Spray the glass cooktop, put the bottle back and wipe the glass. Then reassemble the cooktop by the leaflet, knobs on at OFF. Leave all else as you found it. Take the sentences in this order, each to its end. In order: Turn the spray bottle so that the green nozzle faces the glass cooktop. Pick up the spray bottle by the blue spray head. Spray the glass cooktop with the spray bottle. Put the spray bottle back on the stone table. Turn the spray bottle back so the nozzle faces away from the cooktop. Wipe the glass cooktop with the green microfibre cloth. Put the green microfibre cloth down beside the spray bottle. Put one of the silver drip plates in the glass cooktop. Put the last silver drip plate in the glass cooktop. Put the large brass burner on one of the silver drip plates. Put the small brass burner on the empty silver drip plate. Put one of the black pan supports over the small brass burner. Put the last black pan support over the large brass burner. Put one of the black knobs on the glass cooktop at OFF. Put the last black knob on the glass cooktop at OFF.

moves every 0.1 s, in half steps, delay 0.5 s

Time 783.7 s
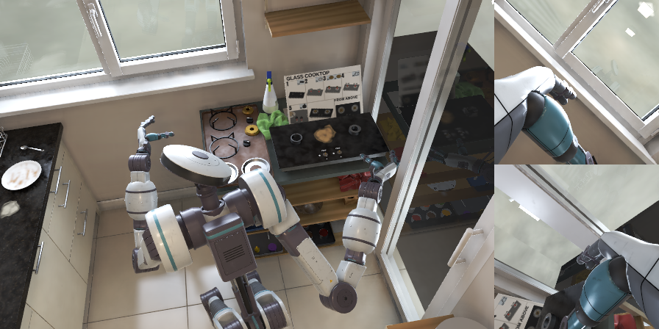C548 R623867582486517598598512512119t521487652i530630654m506630655e558901431 L367849633565518574573514433119t521513652i530370654m506370654e350927494

hold
R482512479
R455530446
R437542422
R432546416e397476409
R433548418e409434393
R433548418e421396383
R432546416e428376387
R432546416e427376402
R432546416e426380418
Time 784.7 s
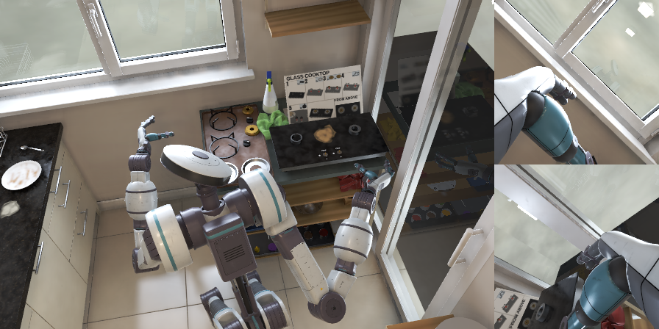C548 R611874568486517598599512512119t521486652i530630654m506630655e540901417 L367849633565518574573514433119t521513652i530370654m506370654e350927494

R433548418e422390432
R449536438e445416455
R477518470
R495506494
hold
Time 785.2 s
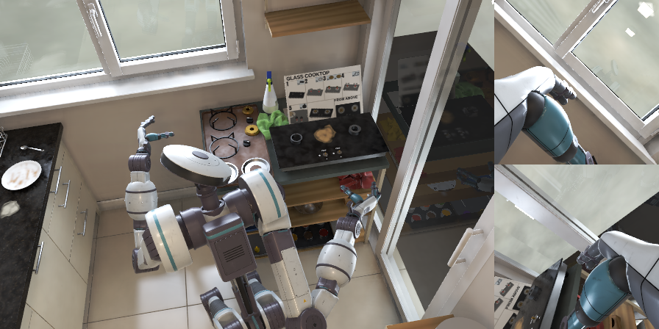C548 R594887547487517598599512511119t521486652i530630654m506630655e518875391 L367849633565518574573514433119t521513652i530370654m506370654e350927494

hold
R500496500 L499496498
R500488500e500492500 L500484500e515490505
R500476500e497486500 L500470500e524478509
R501464502e497480500 L500456500e524466509
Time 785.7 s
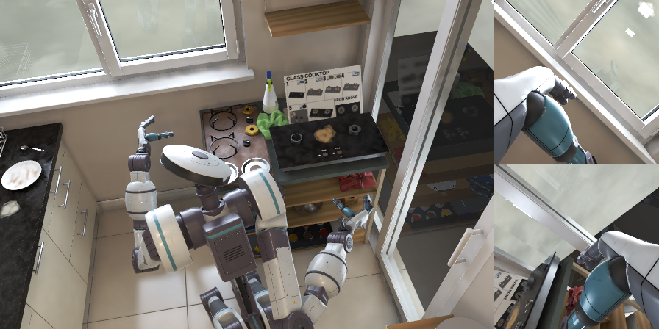C548 R587892539486517598599512512119t521486652i530630654m506630655e511865386 L367849633565518574573514433119t521513652i530370654m506370654e350927494

R500452500501500502500e497474500 L500450500e519460510
R500444500e496470498 L500442500501500502500e516454512
R500446500e496472498 L500446500e514454509
R500454500e497474500 L500450500e512456505
R500458500e497476500 L500454500e513456502
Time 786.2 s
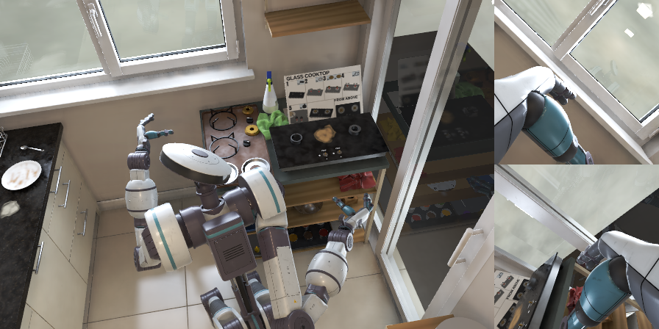C548 R587888539486517598598512512119t521486652i530630654m506630655e511863386 L367845633565518574573514433119t521513652i530370654m506370654e353925496

R500456500e497476500 L500454500e510456499
R498456501e497476500 L500452500e510454499
R500456500e497478500 L502454499e510454496
R500454500e496478501 L502452499e510452496
R500454500e496480501 L500454500500500500500e512450495
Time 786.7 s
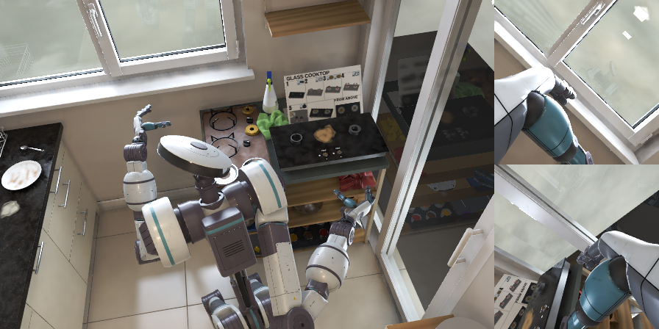C548 R587873539486516598598513512119t521486652i530630654m506630655e510854385 L367829633565518574572515433119t521513652i530370654m506370654e357911498

R500458500e496482501 L500456500e513450494
R500458500e494484502 L500458500e513450494
R502458499e493488504 L500462500e515452490
R502464499e491492505 L500472500e515452484
R500476497499500498500e491496505 L498490501e518462479
